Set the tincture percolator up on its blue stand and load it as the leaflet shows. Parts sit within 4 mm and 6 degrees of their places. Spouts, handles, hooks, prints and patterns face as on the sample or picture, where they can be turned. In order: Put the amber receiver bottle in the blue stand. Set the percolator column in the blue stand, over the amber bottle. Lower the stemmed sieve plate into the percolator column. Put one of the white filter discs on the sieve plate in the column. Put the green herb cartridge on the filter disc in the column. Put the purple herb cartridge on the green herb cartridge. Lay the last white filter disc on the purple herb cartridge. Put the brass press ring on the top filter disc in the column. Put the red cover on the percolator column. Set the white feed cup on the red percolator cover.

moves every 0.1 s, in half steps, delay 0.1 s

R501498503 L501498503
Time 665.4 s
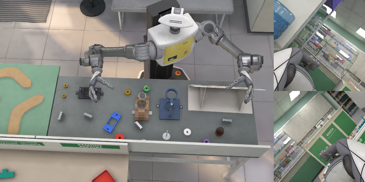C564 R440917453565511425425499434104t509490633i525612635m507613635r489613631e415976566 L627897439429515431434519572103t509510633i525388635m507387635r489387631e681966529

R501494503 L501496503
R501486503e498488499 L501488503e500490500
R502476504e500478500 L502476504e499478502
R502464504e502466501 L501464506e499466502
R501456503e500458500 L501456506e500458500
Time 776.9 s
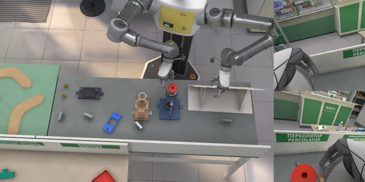C564 R533933477525594478435499424034t513516629i516585631m507547580r489543571e460849517 L600920456466594494482500598038t513487628i516411629m507453580r489457571e690854520

R422562534500514500500t500505500i501496500m500500498r500500498
R425572522500516500500t500498499i500501498m501500500r500499500
R428576517500518500500t499500500i499500500
R431578516500518500500t500504499i500496499m500500498r500500498
R431578516500518500500t500498499i500502499m500500501r500500501
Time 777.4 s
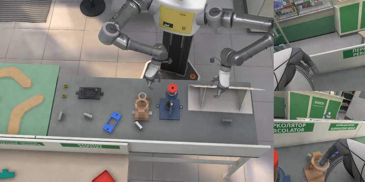C564 R515949482522594475426499432035t513515629i516586630m507547579r489543571e451858518 L600920456466594494482500598038t513487628i516411629m507453580r489457571e690854521

R432580514500520500500
R432580514500522500500m500500502r500500502
R438578513500522500500e479558508
R445574513500520500500e484554507
R461560509500516500500e491544504
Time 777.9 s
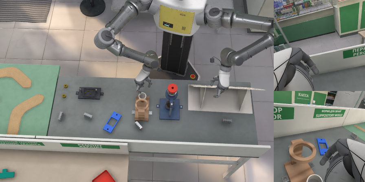C564 R498970484518594471415500447038t513513628i517588629m507547580r489543571e442874521 L600920456466594494482500598038t513487628i516411629m507453580r489457571e690854521

R475544506500512500500
R489524503
hold
hold
hold
R502512497
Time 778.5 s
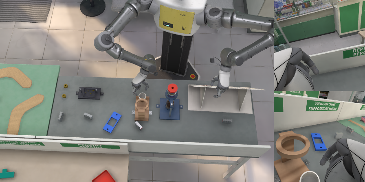C564 R494978485516594470412500453038t513513628i517588629m507547580r489543571e441881522 L600920456466594494482500598038t513487628i516411629m507453580r489457571e690854521

R504528490499502502500
R505540489
R506540490
R505536492
R503526492t501502498i500498498
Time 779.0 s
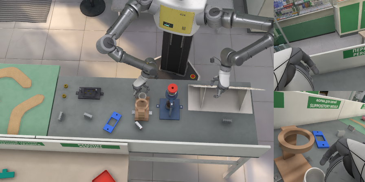C564 R495986482515594470411500454038t513513628i517588629m507547580r489543571e444887520 L600920456466594494482500598038t513487628i516411629m507453580r489457571e690854521

R501514498t502505495i500495495
hold
Rt501503497i500495497
R499498502500498500500i500495499
Rt500502499i500499499
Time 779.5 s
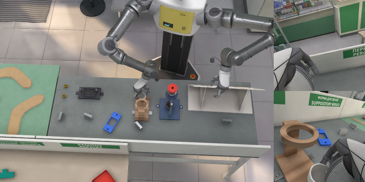C564 R496990481515594470411499454031t514518623i517583624m507547580r489543571e445890519 L600920456466594494482500598038t513487628i516411629m507453580r489457571e690854521

Rt499501503i500499500
Rt500504503i501496499m500500497r500501497
Rt500507502i501492499r500500497
Rt500508500m500500496r500500497
Rt501509496i501492498m500500497r500500497
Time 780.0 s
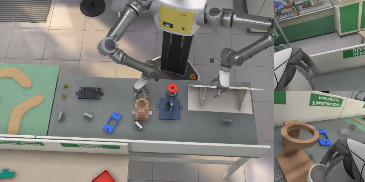C564 R496990481515594470412499453030t514518626i517580624m507547578r489544569e445890519 L600920456466594494482500598038t513487628i516411629m507453580r489457571e690854521

Rt501509496m500500497r500500497
Rt501509497m500500497r500500497
R498496503t500508498m500500497r500501497
R498482503
R501468503t500508498m500500497r500501497
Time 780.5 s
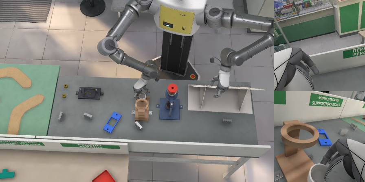C564 R496989481515594470412499453029t514519623i517580624m507547572r489544564e445889519 L600920456466594494482500598038t513487628i516411629m507453580r489457571e690854521

R500456504500498500500t500508499m500500497r500501497
R502450508500496500500
R508436517500494500500t500508499m500501498r500501499
R517426525500490500500
R526412519500488500500
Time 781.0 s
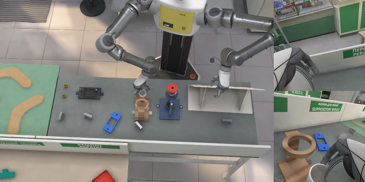C564 R496978483516594471413499451029t514519623i517580623m507547569r489546561e443881520 L600920456466594494482500598038t513487628i516411629m507453580r489457571e690854521

R531402510500486500500
R535398501500484500500
R536400494501484498500e507418511
R538400488501484498500
R540400485500482500500
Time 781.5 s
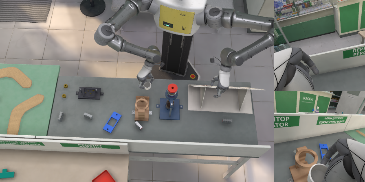C564 R505954484520594473420499440029t514519623i517580623m507548568r489546561e444863522 L600920456466594494482500598038t513487628i516411629m507453580r489457571e690854521

R544404482500482500500
R550408479498482499500
R557414476498482499500
R564420473500480500500
R572432472501480498500
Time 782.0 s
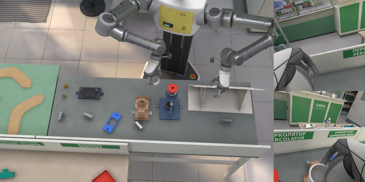C564 R518929479524594476430499428029t514519623i517580623m507548568r489546561e448846525 L600920456466594494482500598038t513487628i516411629m507453580r489457571e690854521

R580444470499480497500
R582464471498480499500e552486476
R575482474498482499500
R555500480498488499500
R532510489498492499500
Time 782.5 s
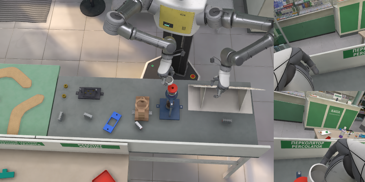C564 R538917471527594481444499417029t514519623i517580623m507548568r489546561e460840521 L600920456466594494482500598038t513487628i516411629m507453580r489457571e690854520

R513510498
hold
Rt501509499i501493499r500501499
hold
R499500502
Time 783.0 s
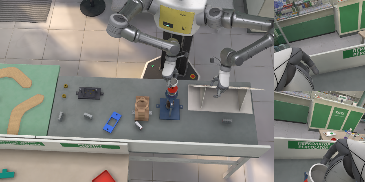C564 R543919470528594481447499415029t514519623i517580624m507548568r489546560e463842518 L600920456466594494483500598038t513487628i516411629m507453580r489457571e690854520

R500508500t500508498
R501518498
R502524501
R501524503
R500524504
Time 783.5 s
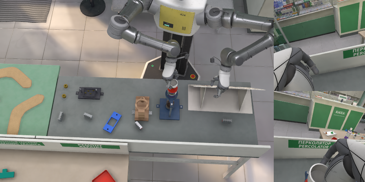C564 R543923469528594481447499415029t514519623i517580624m507548568r489547560e464844517 L600920456466594494482500598038t513487628i516411629m507453580r489457571e690854520

R498522503t500506499i501494498
R498514503500498500500t500502500i500498500
Rt500500501i500501500
Rt500499501
Rt500499501i500501500
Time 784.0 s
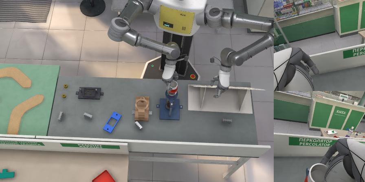C564 R543927469528594482447499415031t514518623i517582624m507548568r489547560e465846516 L600920456466594494482500598038t513487628i516411629m507453580r489457571e690854520

Rt500499501i500501500
Rt499497504i499503502
Rt499494506i500507505m500499503r500499503
Rt499493504i500505504m500500506r500497506
Rt500499500m500500506r500497508
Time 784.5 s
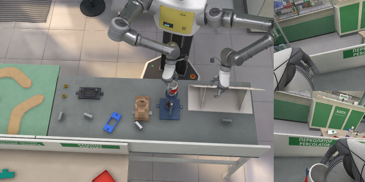C564 R543927469528594482447499415037t513514628i516586627m507548569r489547560e465847516 L600920456466594494482500598038t513487628i516411629m507453580r489457571e690854520

R498494503t500499499m500500507r500498507
R499480502t501502499m500499506r500500505
R499464502r500500503
R498456503m500500502
R493458507t500499501i500501502
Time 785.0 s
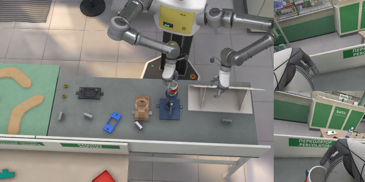C564 R543924469528594482447499415038t513513628i516588629m507547579r489544570e464845517 L600920456466594494482500598038t513487628i516411629m507453580r489457571e690854520

R484468511t499495505i500505506
R471478517t499494505i500508506
R451484526t498491504i500509504 L498498503
R431488535t499491501i500509501
R416492544500502500500e428490552
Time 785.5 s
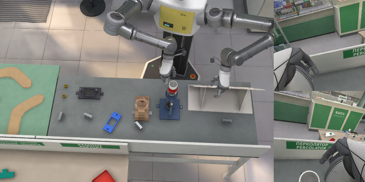C564 R536916473528594481447499415052t511505634i516599635m507547580r489543571e454840524 L600920456465594494483500598038t513487628i516411629m507453580r489457571e690854521

R410496550t499495500e424492559
R408498549500502500500e421498566
R408502549502502501500e421504571
R412504547502504501500e426506574
R419502544e433506574
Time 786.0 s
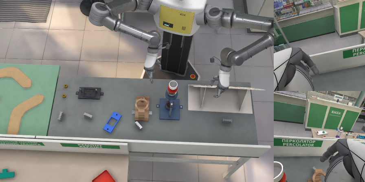C564 R515916483528594481446499416061t510498634i516603635m507547580r489543571e437839538 L600920456466594494483500598038t513487628i516411629m507453580r489457571e690854521

R433500536e448506564
R453500527502502501500
R474500515
hold
hold
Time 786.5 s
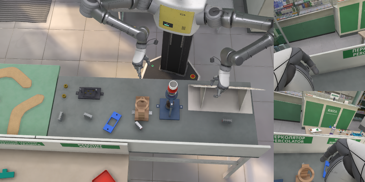C564 R500916491528594481445499417061t510498634i516603635m507547580r489543571e425840552 L600920456466594494482500598038t513487628i516411629m507453580r489457571e690854521

hold
hold
hold
hold
hold
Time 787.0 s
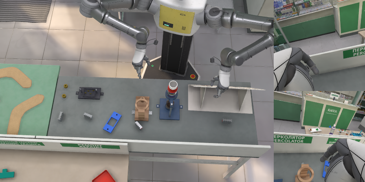C564 R500916490527594481445499417061t510498634i516603635m507547580r489543571e425840552 L600920456466594494482500598038t513487628i516411629m507453580r489457571e690854521

hold
hold
hold
hold
hold
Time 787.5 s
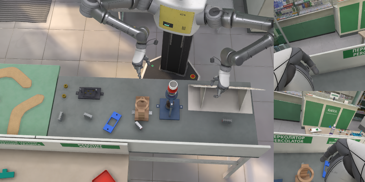C564 R500916490527594481445499417061t510498634i516603635m507547580r489543571e425840552 L600920456466594494482500598038t513487628i516411629m507453580r489457571e690854521

done
